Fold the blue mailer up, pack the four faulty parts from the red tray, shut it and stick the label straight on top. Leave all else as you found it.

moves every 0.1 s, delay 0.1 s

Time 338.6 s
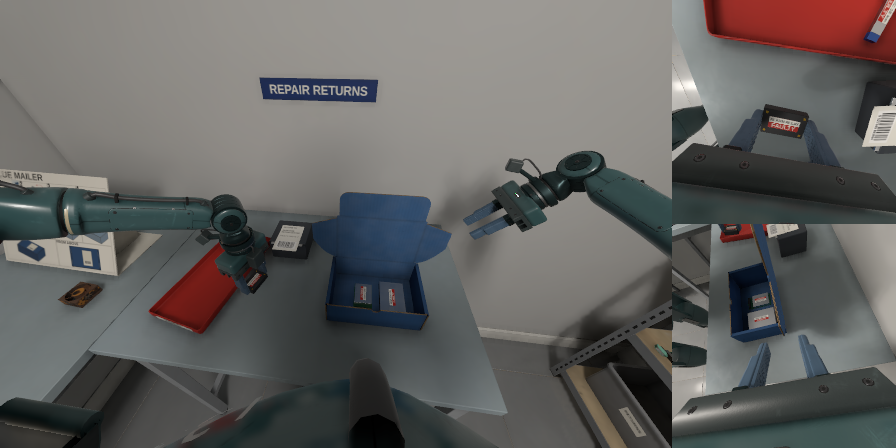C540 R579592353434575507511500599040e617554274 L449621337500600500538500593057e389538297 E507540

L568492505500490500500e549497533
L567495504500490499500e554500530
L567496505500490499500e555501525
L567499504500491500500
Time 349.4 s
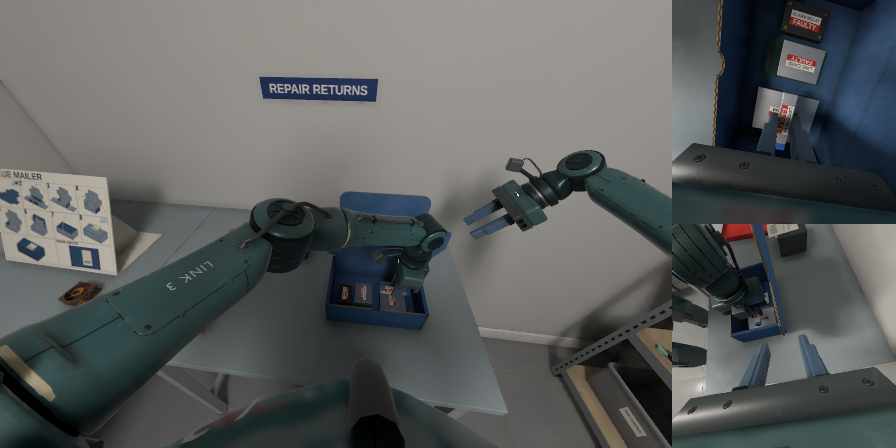C540 R579592353434575507511500599040e617555274 L537635337486599502511500599017e479555308 E507540

L500513500
L500505500
L500501500500500500512
L500500500
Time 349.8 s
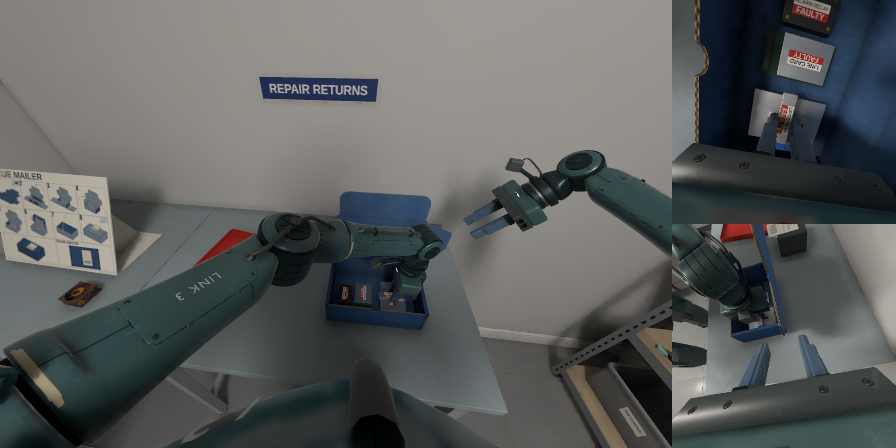C540 R579592353434575507511500599040e617555274 L537640337486599502511500599017e481559306 E507540

hold
hold
hold
hold
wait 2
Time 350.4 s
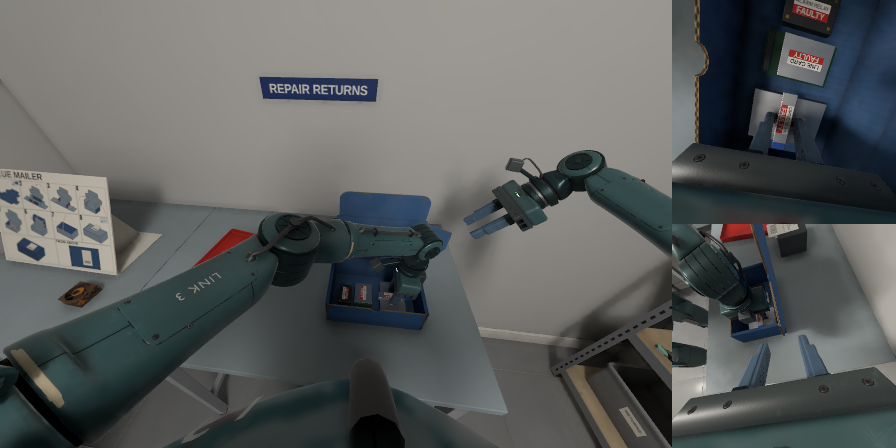C540 R579592353434575507511500599040e617555274 L537640337486599501511500599029e481559306 E507540

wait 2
R488512499 L500488500
R479521497 L500474500e494481508
R482518497500499499500 L499459500500501500500e489470511
L496451500499506500511e484467512
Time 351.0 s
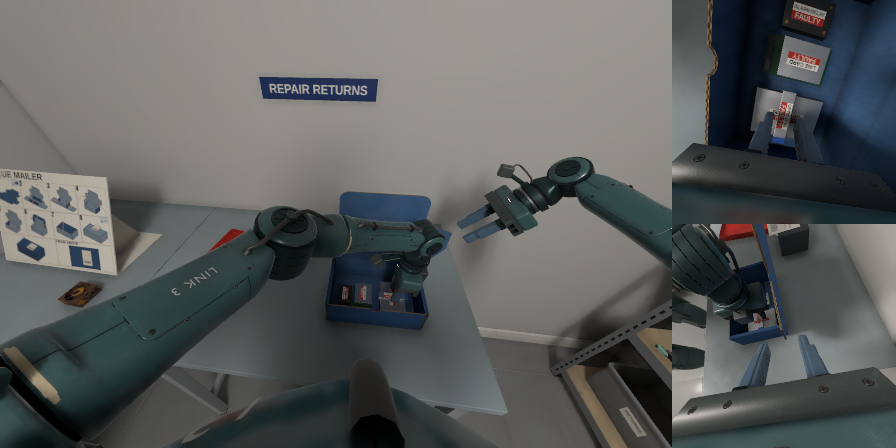C540 R574597352434575507511501599040e617557273 L537633337486599502511500599029e478552309 E507540

R499500500500500500500 L487456500498524499500e473470516
L476468501497543498500e461476518
R500500500 L469481501496555497500e454483517
L468488501495558497500e453489512
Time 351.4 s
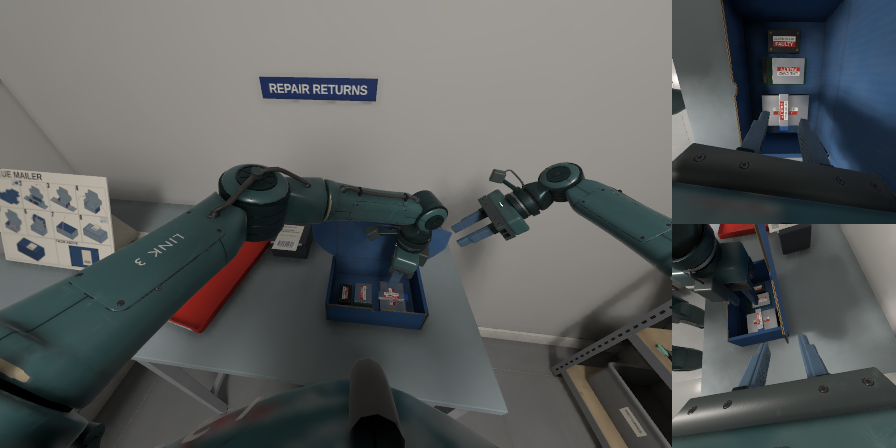C540 R573598352435575507511501599040e617557273 L532617337489599504542502591040e469543314 E507540

L467492500495559497500e453493509
L466492501497559496500e454495507
L462492503499557495500e446493503
L456491504502554494500
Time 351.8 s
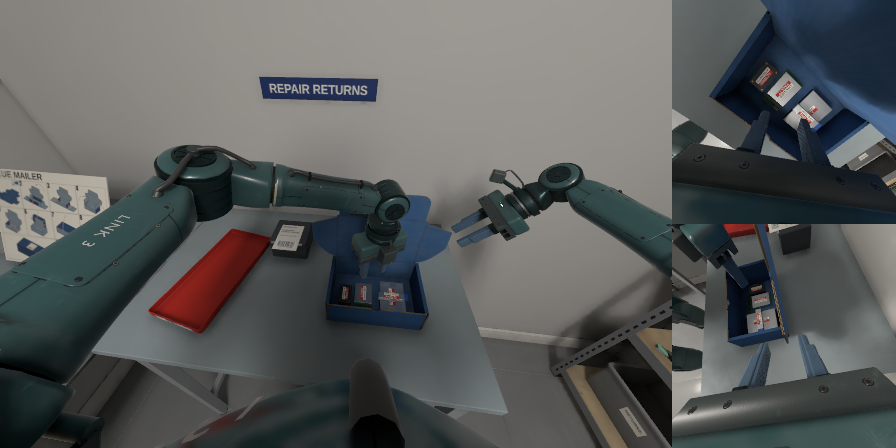C540 R573598352435575507511500599040e617557273 L518613338498600504596501529040e449539318 E507540

L448491507506549491500
L442490510510544488500
L439491512512540486500e416501472
L441489514513538485500
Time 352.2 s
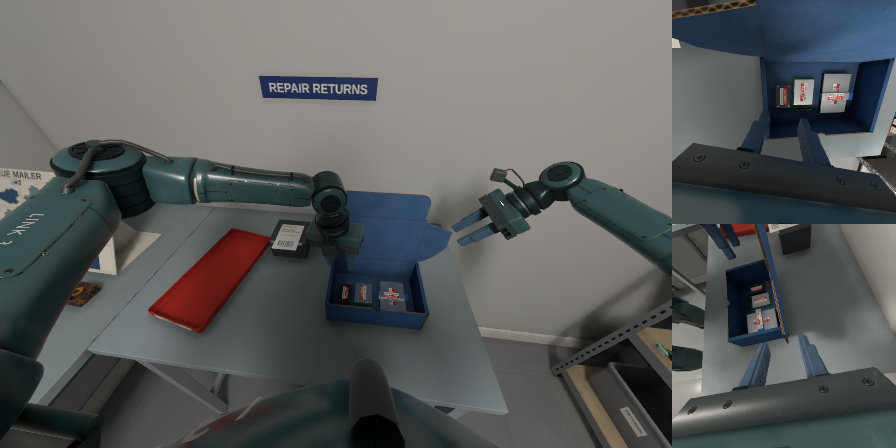C540 R573597352435575507511500599040e617557273 L498609341514599508591490460040e420538315 E507540

L455488519513537485500
L470490522512536486500
L482489527512536486500
L492487533512536486500e498529496
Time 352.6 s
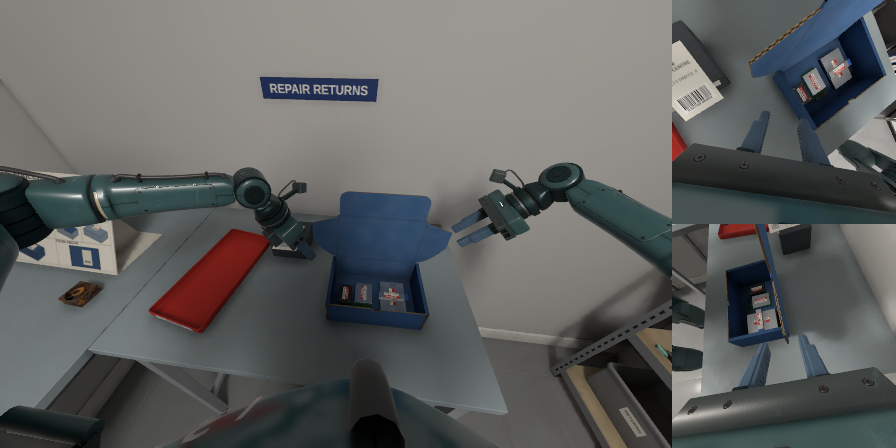C540 R573598352435575507511500599040e617557273 L479605348541591510554485417040e394542302 E507540

L500486536513537486500e513537506
L505490532511533487500e523530513
L507491527510528489500e526518515
L506493517507517493500
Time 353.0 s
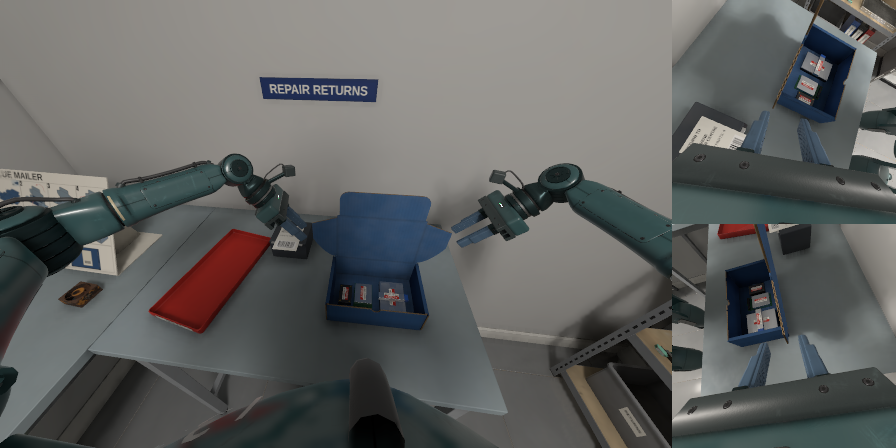C540 R573598352435575507511500599040e617557273 L478599362562578496500495400040e400555305 E507540

L502498506503507497500
L500500501
hold
R500500500500500500494 L500500500500500500494
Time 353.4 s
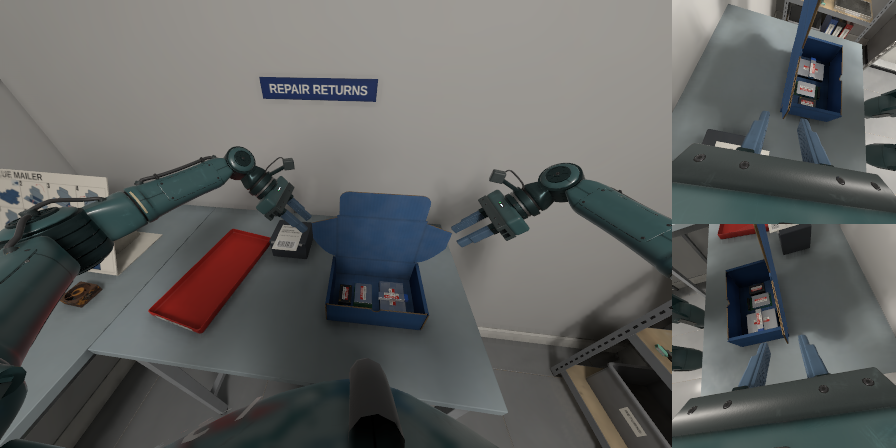C540 R573598352435575507511500599040e617557273 L478598365565575492489499401040e403556306 E507540

R497504501 L503503499
R493508501500500500494 L507508499500499500494
R487515501500501500500 L513515497501498501494
R483521502500502500497 L517521496501498501494
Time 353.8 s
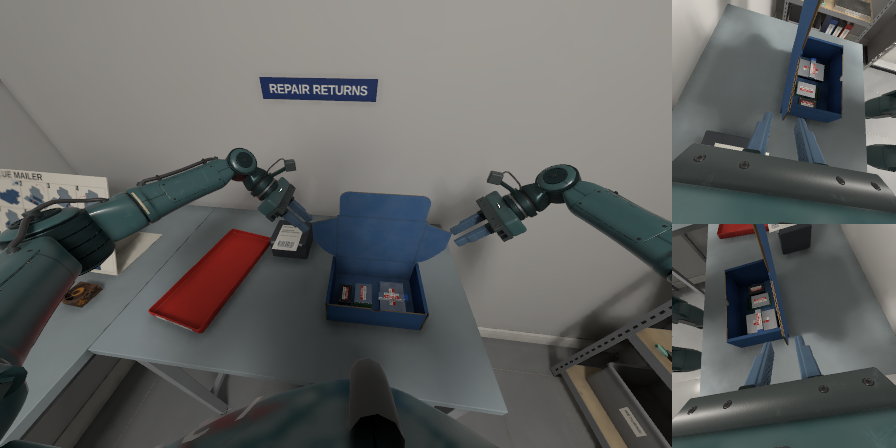C540 R572599352435575507511500599029e617558274 L480599365565575492489499401032e403557306 E507540

R484520502 L517520496500498500500
R488515502500501500494 L513515497500499499494
R494508501 L507507498
R497503499500500500494 L502502499500500500494
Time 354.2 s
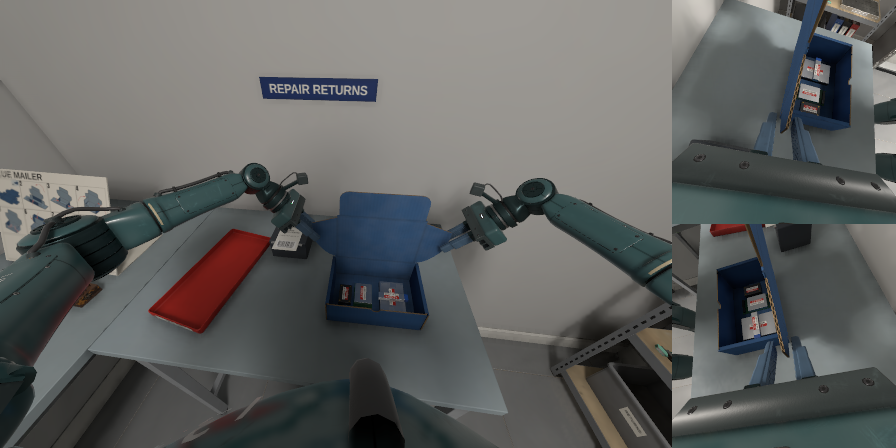C540 R566607353435575508513500599020e615562274 L486607363565576494492500400020e405561306 E507540

hold
R501500500500500500495 L500500500500500500495
hold
R500500500500500500497 L500500500500500500497
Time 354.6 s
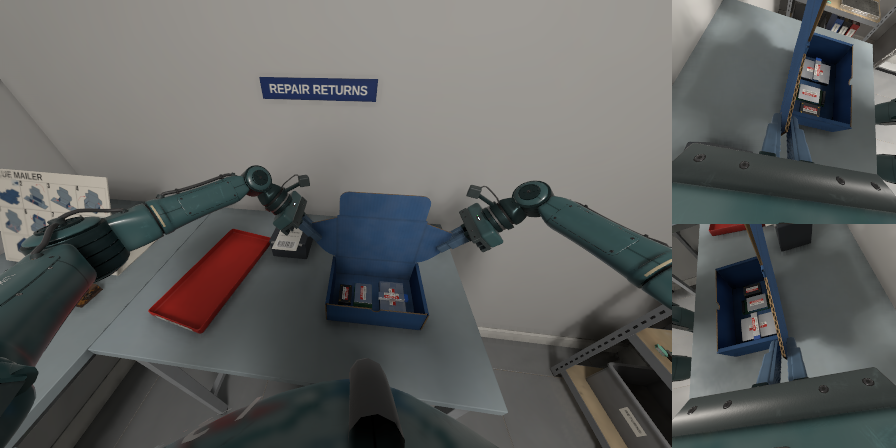C540 R565608353435575508513500599009e615562274 L487608363565575494492500400008e406561307 E507540

hold
R499500500500501500497 L500500501500499500497
R499500499500505500500 L500500499500495500500
R499499496500510500500 L500500496500489500500
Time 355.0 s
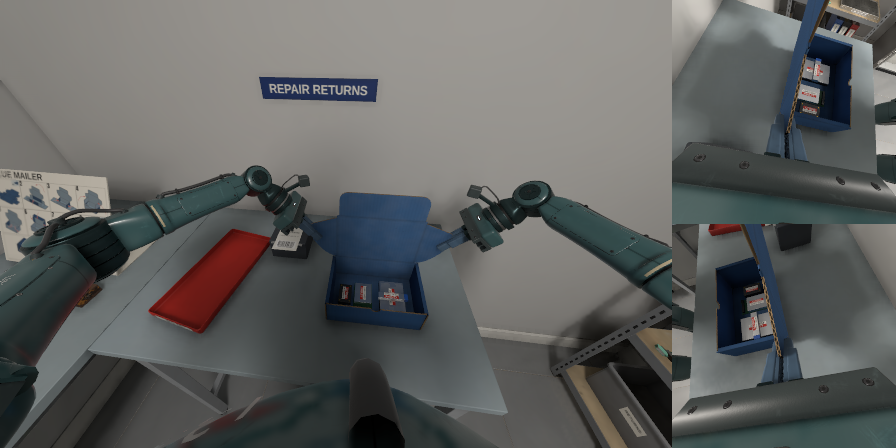C540 R565608353435575508513500599002e615562274 L487608363565575494492500400002e406561307 E507540

R498500493500519500504 L500500492500481500504e478493488
R497500490500527500500 L501500488500473500500
R495500488500531500500e522489467 L503500486500469500500
R494500488501531500500 L505500485500470500500
